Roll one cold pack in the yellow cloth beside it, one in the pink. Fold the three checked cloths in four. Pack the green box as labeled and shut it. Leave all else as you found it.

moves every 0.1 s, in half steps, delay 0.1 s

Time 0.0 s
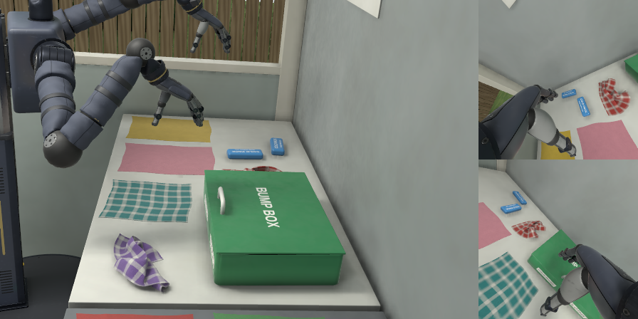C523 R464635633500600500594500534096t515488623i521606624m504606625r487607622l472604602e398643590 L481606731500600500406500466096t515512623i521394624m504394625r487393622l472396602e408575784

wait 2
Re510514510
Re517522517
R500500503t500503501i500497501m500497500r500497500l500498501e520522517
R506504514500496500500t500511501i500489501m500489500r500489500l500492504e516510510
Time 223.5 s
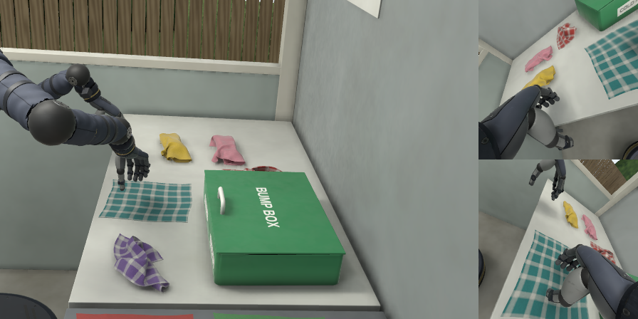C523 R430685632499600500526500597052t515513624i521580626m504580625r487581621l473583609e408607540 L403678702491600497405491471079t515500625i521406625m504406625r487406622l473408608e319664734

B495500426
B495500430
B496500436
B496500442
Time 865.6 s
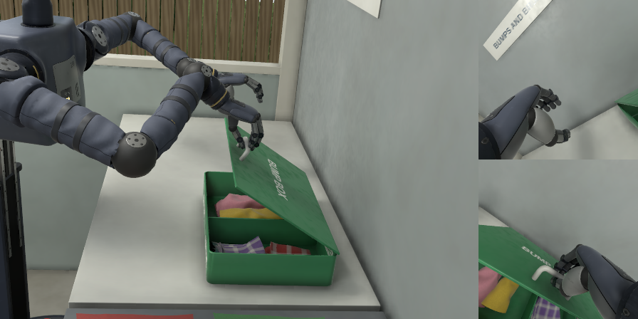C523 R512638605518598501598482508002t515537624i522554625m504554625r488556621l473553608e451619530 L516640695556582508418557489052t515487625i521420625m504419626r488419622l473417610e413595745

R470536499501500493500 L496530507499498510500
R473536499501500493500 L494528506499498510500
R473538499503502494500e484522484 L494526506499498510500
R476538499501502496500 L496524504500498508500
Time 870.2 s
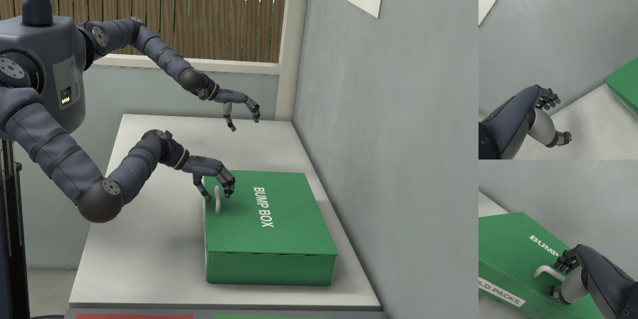C523 R496674605538593503592462507043t515517624i521575625m504574625r487576622l471575610e436641522 L513656698541591507410542486062t515492625i521415625m504415626r488414622l472412610e415599745

Ri500506500l502507499
Rr500503500l502504499
hold
hold
hold
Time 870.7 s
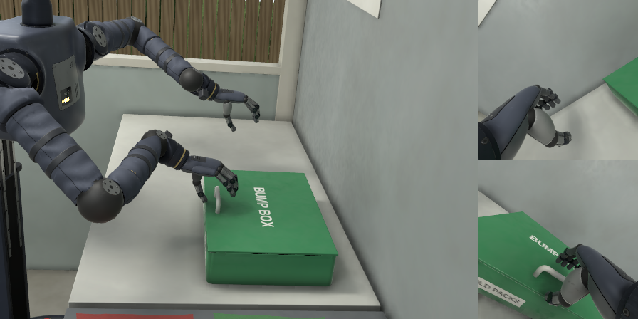C523 R496674604538593502592462507063t515508625i521585625m504586626r487586622l473588609e436641522 L513656698541591507410542486062t515492625i521415625m504415626r488414622l472412610e415599745

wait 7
R500498500
R500496500
R499490499
R496484499 L497500500
R494480500 L496500501
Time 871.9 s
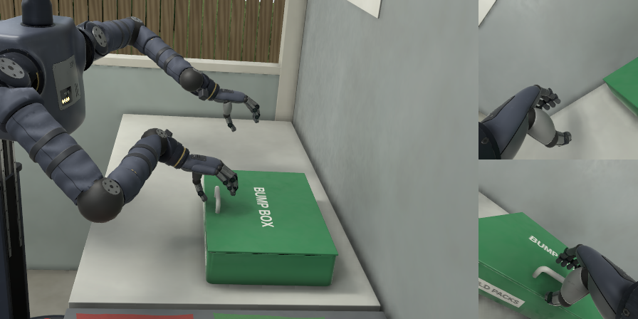C523 R496672604538593503592462507063t515508625i521585625m504586626r487586622l473588609e436641522 L513656698541591507410542486062t515492625i521415625m504415626r488414622l472412610e415599745

R493476499 L497500503
R490468499e510484496 L496500504499500501500
R489462494500502503500 L493500507
R487454487500504503500 L490502510499498504500
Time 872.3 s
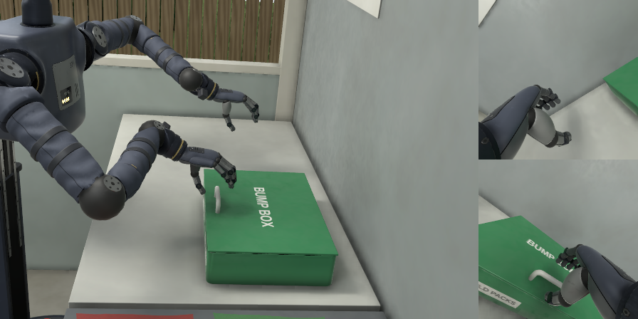C523 R494666604538593503592462506063t515508625i521585625m504586626r487586622l473588609e437639522 L512656699541591506410541486062t515492625i521415625m504415626r488414622l472412610e414598745

R484448479499506504500 L486504514500498506500
R483450472500506506500 L483504517500498506500
R483458466500508506500 L482506518500498506500
R483470460500508506500e497482475 L482506518499496507500
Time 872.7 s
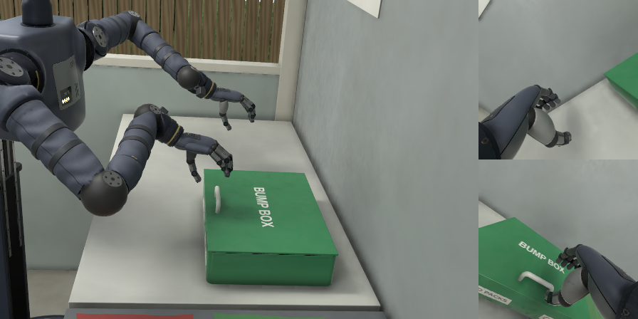C523 R491656599535594501594465502063t515508625i521585625m504586626r487586622l473588609e439636520 L509657702537593507409538484062t515492625i521415625m504415626r488414622l472412610e412594745

R484480456500508506500e491484469 L483506517499496507500
R486484446500508506500e484486462 L483506517499498507500
R486488438500508506500e477488455 L483506517497498508500
R484488431500508506500e470486448 L482504518499496507500
